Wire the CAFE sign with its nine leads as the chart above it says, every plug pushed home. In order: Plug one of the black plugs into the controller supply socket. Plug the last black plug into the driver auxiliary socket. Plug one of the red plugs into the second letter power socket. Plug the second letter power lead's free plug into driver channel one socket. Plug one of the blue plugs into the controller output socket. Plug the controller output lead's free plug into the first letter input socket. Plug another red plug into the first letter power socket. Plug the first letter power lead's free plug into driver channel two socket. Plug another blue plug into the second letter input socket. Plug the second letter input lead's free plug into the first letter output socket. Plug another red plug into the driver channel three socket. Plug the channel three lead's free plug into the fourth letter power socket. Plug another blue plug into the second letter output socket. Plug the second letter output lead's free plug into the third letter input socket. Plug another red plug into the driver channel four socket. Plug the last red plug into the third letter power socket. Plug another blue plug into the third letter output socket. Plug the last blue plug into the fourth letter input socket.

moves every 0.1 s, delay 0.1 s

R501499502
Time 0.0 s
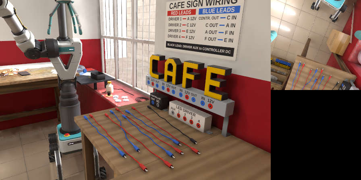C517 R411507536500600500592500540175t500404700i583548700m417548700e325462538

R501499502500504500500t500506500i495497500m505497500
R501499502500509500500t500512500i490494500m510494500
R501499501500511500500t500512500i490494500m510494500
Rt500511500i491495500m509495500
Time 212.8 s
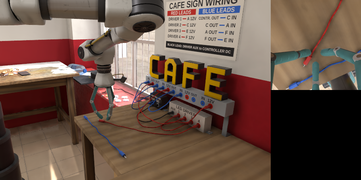C517 R467595464500600500455499411024t500482699i516509699m484509700e503487388

hold
R495506503500503499500
R491513505500505499500
R491517505
R494515504500503500500
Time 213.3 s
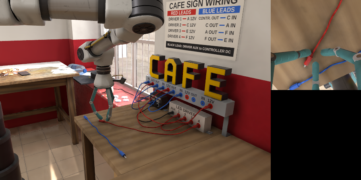C517 R466598465500600500453500412024t500482699i516509699m484509700e502489390

R498511502
R498507501
R498504500
hold
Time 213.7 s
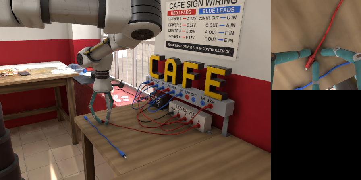C517 R465602465500600500451500413024t500482699i516509699m484509699e502492391

hold
R499500500t500502500i498499500m502499500
Rt500504500i496498500m504498500
Rt500504500
Rt500504500i496498500m504498500
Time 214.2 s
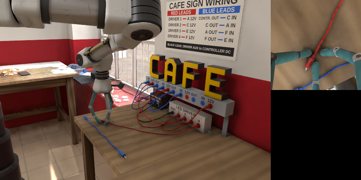C517 R465602465500600500451500413018t500484699i514508699m487508699e502492391

Rt500504500i496498500m504498500
Rt500504500
Rt500499500i496498500m499500500
Rt500499500i497498500m499500500
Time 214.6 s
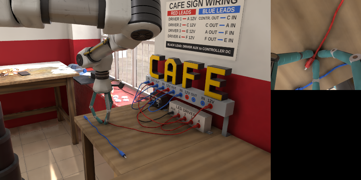C517 R465602465500600500451500413012t500487700i509505699m489507700e502492391

Ri497498500
Ri497498500
Ri496498500
Ri496498500
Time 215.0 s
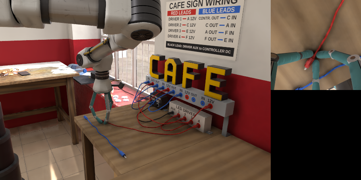C517 R465602465500600500451500413010t500487699i506504699m488507699e502492391

Ri496498500
Ri496497500
Ri496497500
Ri496497500
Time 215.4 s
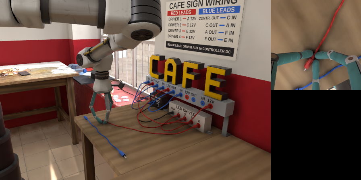C517 R465602465500600500451500413008t500486700i503502700m488507699e502492391

Rt500504499i496497498m504498499
Rt500511496i488493494m513492495
Rt500518493i479488488m522488490
Rt500519493i477486488m521487490
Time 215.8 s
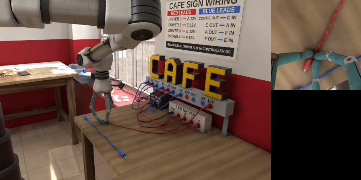C517 R465602465500600500451500413002t500488699i501501699m493504698e502492391

Rt500518493i477487488m519489491
Rt500516494i479488489m516491492
Rt500514495i482490491m514492494
Rt500512496i484491492m511493495
hold
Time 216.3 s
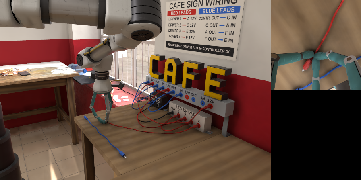C517 R465602465500600500451500413000t500489698i501501699m494503697e502492391

hold
R499494500
R501485500
R510468498501505500500e503477487
R520453496501511499500
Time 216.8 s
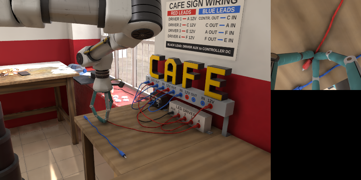C517 R466598465500600500450500413000t500489699i501501699m494503697e502489390

R531449493500521499500
R536453492500528499500
R540462492500534500500
R541468493500537500500
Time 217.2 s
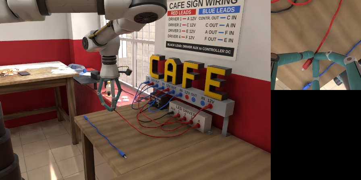C517 R477583463501600501428501430000t500489699i501501699m494503697e504480380

R540473493501539500500
R539477493501540499500
R539480493501540499500
R539482494501540499500e499491483
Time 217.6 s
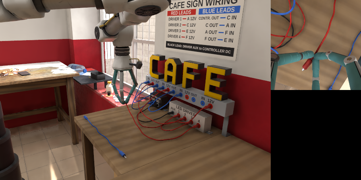C517 R491575460501600502405502469000t500489699i501501699m494503697e504477372

R540484494501540499500e499491485
R539485494501540499500e499493488
R540487494501540499500e499495489
R541487495501540499500
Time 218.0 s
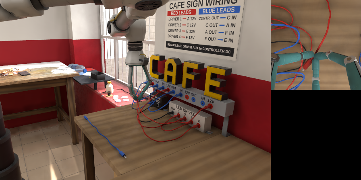C517 R504570458503600502401502514000t500489699i501501699m494503697e504474368

R544489495501539500500
R546490496502539500500
R550492496502538500500
R552495497502536499500e500501501
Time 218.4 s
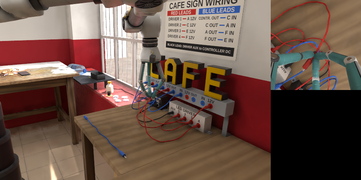C517 R520567457503600502417501556000t500489699i501501699m494503697e504474366

R552498500502531499500
R548502502501523499500
R539505504501514499500
R530507505
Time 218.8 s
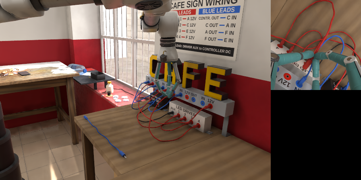C517 R536568457504600503438501578000t500489699i501501699m494503697e504475370

R519506505
R511504505
hold
hold
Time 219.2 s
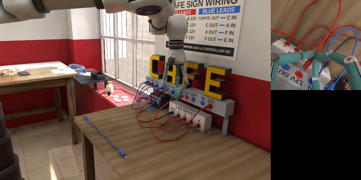C517 R542570458505600503439500579000t500489699i501501699m494503697e504477373

hold
R498499500
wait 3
R503499503500501501500
R507499506
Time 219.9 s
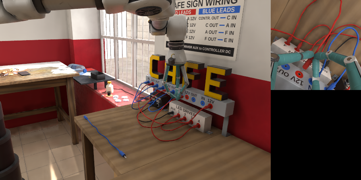C517 R542570459505600503439501579000t500489699i501501699m494503697e504477373

R509501508
R507503508
R505504506
R504503505
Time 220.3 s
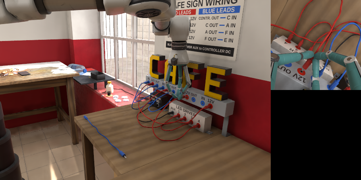C517 R545571461504600503440500580000t500489699i501501699m494503697e504479377

R503502504500500498500e500501507
R502500503501500497500e500499502
R502498502502500496500
R503496502503500496500t500513495i483490491m513493494
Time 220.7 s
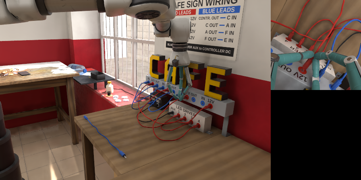C517 R546572462505600503440501580000t500489698i501501699m494503697e504478378

Rt500515494i480489490m515491493
Rt500517494i478487489m517490492
Rt500518493i477487488m518489491
hold
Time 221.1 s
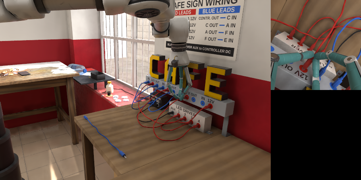C517 R547572462508600505439501580000t500489698i501501699m494503697e504478377

hold
R502497502501501497500t500527488i466480479m529483484
R503497502503501495500t500533484i459476472m536479477
R505496503504500494500t500534484m537479477
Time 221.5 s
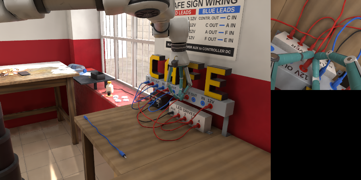C517 R547572462509599505440501580000t500489698i501501698m495503697e504478376

R507496504504500493500i458476471
R508497505504500493500
R509497506504500493500
hold
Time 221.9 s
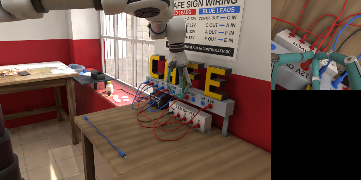C517 R548571463515598509440502580000t500490698i501501698m496502696e504478373

hold
hold
R506497505502500498500
hold
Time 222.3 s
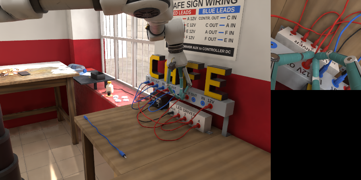C517 R548572463517598510440502580000t500490698i502501698m496502696e504479372

hold
hold
R502496502t500530486i462478475m532482481
R497496499501500499500t500516493i482489488m516491492
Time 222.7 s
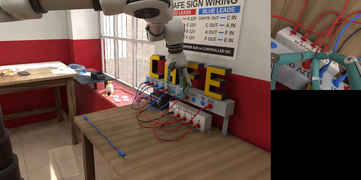C517 R548572463518598511440502580000t500490698i501501698m496502696e504479372

R494495497500500500500t500499500i505503499m496502501
R492494496498500503500t500492501i514508501m489507503
R488491494495500508500t500491502i516509502m489506503
R485490492492500512500i514507502m493504502
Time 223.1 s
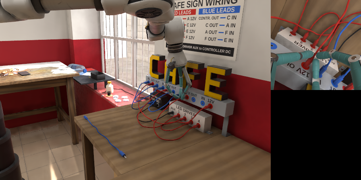C517 R547571462515598510440501580019t500483699i513508699m486508699e504478371

R487491494493500511500t500499501i504502501e500493515
Rt500501500i499499500
hold
hold
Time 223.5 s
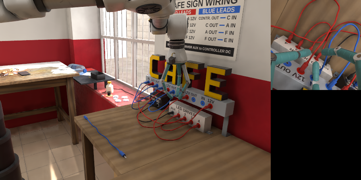C517 R543569460505600504440500580024t500482700i516509700m484509699e504476374

hold
hold
R489495498
R476492495500498500500
R457491495500492500500
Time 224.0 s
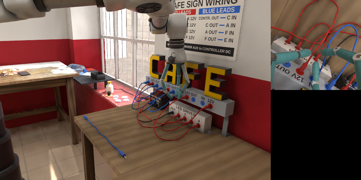C517 R541568459505600503440500580024t500482700i516509700m484509699e504475372

R441493498499485500500
R432498502498477500500e499494490
R429502505498472500500
R431506506498469500500
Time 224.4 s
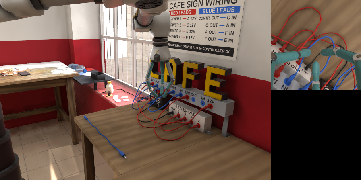C517 R521567459505600503424502565024t500482700i516509700m484509699e503473368

R433508507498467500500
R435510508497466501500
R437511509497465501500e500501517
R438512509497465501500
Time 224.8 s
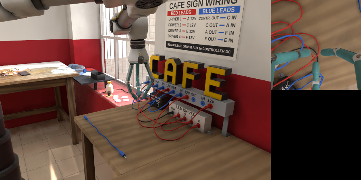C517 R499570461504600502405503532024t500482700i516509700m484509699e504474372

R438513509498464501500
R439513509498465501500
R438515510499465501500
R438518511499466501500
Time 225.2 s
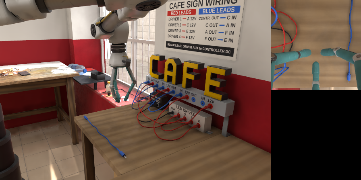C517 R479575464503600501400503492024t500482700i516509700m484509699e503475380

R437520511499467502500
R436524511499469502500
R437526511499471501500e492516542
R442529510499477501500
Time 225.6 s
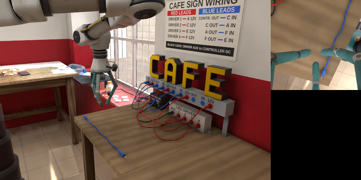C517 R459583468501600500410501456024t500482700i516509700m484509699e502480393

R451529510500484500500
R464529507500492501500
R476525504
R487518502
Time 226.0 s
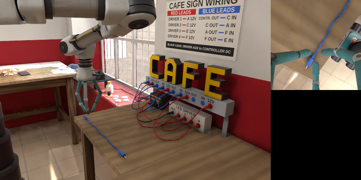C517 R446591470501600500417500444024t500482700i516509700m484509699e499485403

R493511501
R497505500
hold
R499500500
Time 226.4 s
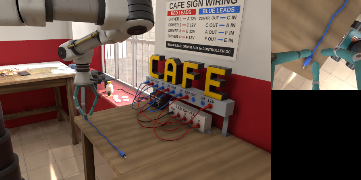C517 R444596471500600500417500444024t500482700i516509700m484509699e498489405

hold
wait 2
R496505505500501500500
R494511510500503500500
R494515510
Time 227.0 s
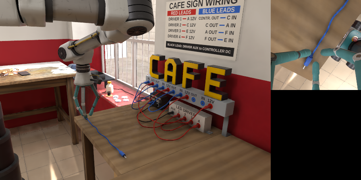C517 R443597472500600500417500445024t500482700i516509700m484509699e498491406

R496515506
R498511502
R498508500
hold
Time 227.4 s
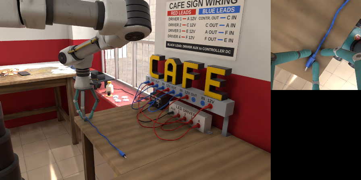C517 R443601473500600500416500446024t500482700i516509700m484509699e497494408

hold
hold
Rt500503500i498499500m502499500
R499500500t500505500i496498500m504498500
Rt500505500
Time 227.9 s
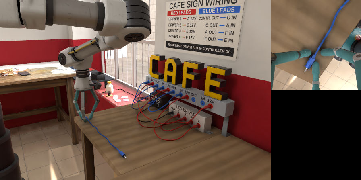C517 R443602473500600500416500446021t500483700i515509699m485508699e497494408

Rt500505500i496498500m504498500
Rt500505500i496497500m504497500
Rt500501500i496497500m500499500
Ri496498500
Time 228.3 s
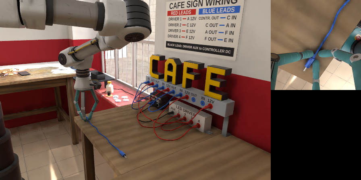C517 R443602473500600500416500446012t500488700i510506699m488507700e497494408

Ri496498500
Ri496498500
Ri495497500
hold
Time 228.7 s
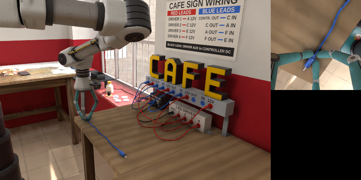C517 R442602473500600500416500446010t500487700i507504700m488507700e497494408

Ri495497500
Ri495497500
Ri495497500
Rt500504499i495497498m504498499
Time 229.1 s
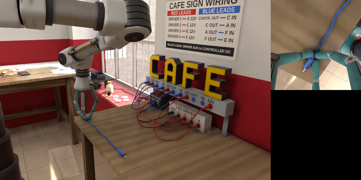C517 R443602473500600500416500446008t500487700i503502700m488507700e497494408

Rt500512496i487492494m514492495
Rt500519492i479487488m522488490
Rt500521492i476485487m522487490
Rt500517494i479488489m516491493
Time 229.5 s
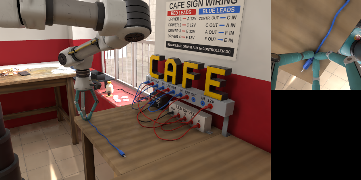C517 R443602473500600500416500446000t500490699i502501699m495503697e497494408

Rt500515495i482489491m513492495
Rt500516494i479488489m515491493
Rt500518493i477486488m517489492
Rt500519492i476486487m519489491
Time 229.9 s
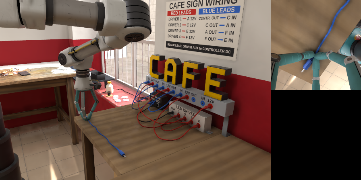C517 R443602473500600500416500446000t500490699i502502699m495504697e497494408

hold
hold
R499494500t500514495i482489491m513492494
R502486499t500516494i479488489m515491493
R513469496500502499500t500514495i483490491m512493495
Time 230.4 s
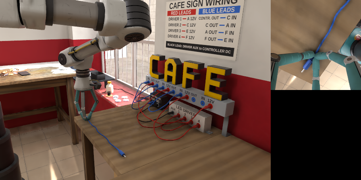C517 R443601473500600500416500446000t500490699i502501699m495504697e497493408

R527455491500504499500
R541450487500511499500e514462460
R550454483500517500500e514465451
R556461482500524500500e512472448
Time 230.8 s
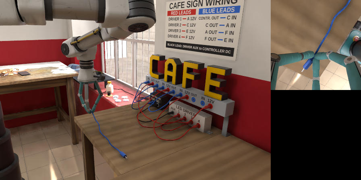C517 R452588470501600500412501452000t500490699i502502699m495504697e501482397

R558467482500528499500
R559472482500530499500
R559475483501532499500
R559479483501533499500e502489459
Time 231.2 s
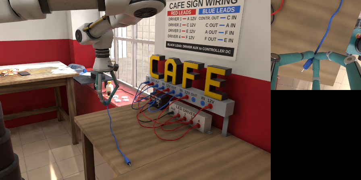C517 R471577464501600501402501481000t500490699i502502699m495504697e503477381

R559481484501534499500
R558483484501534499500
R559485484501534499500
R560486484501534499500
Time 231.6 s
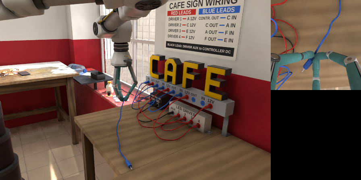C517 R491571459502600502402501520000t500490699i502502699m495504697e504474369

R561488484501534498500
R562489485501533499500e498496481
R564491485501531499500
R567493487501529499500
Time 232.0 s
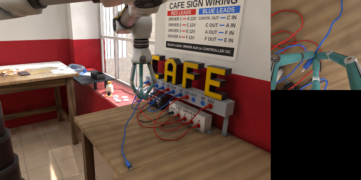C517 R512568454503600502417501556000t500490699i502502699m495504697e503473363

R567496488501526499500
R563499491501520499500
R555503494501513499500
R544505499e501505512
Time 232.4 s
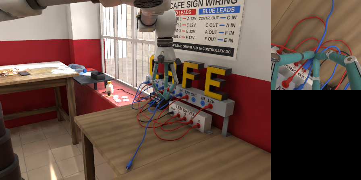C517 R534567450504600502436501577000t500490699i502502699m495504697e503475363

R532507502500503499500
R520505504
R511504504
hold
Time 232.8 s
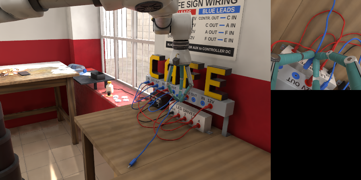C517 R545569450504600502439501579000t500490699i502502699m495504697e504476367

hold
hold
hold
R503499502501500500500
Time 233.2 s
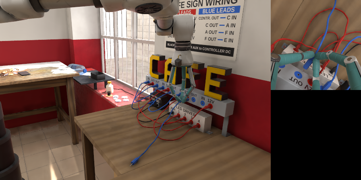C517 R546570450505600502439501579000t500490699i502502699m495504697e504476368

R507499503
R509501505
R507503505
R505504505
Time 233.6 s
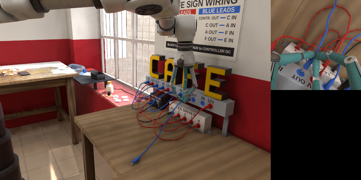C517 R549571452504600503439500579000t500490699i502502699m495504697e504477370

R504503505
R503501504501500498500
R502499504502500497500
R502497503502500496500
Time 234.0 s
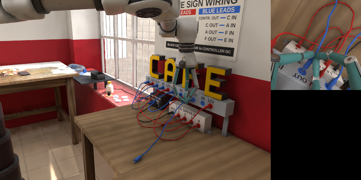C517 R551572453505600504439500579000t500490699i502502699m495504697e504478371

R502496502502500496500
R502497502502500497500
Rt500515494i480488490m514491493
Rt500517493i478487488m516490492
